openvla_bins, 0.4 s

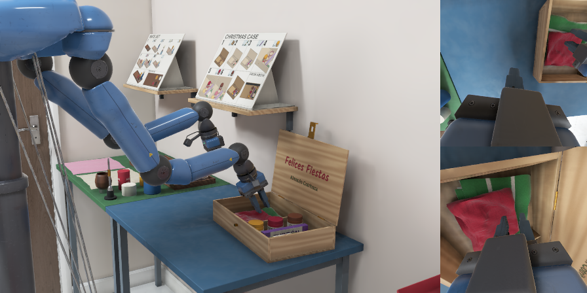R 148 213 1838, 40 84 36, 82 -50 28, 26. L -9 80 1952, 25 93 27, 25 20 -95, 0. Base. Camera 662, -1 -98 -21

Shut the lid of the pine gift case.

148 113 133 128 128 128 70 128 128 128 128 128 128 1 128 128 128
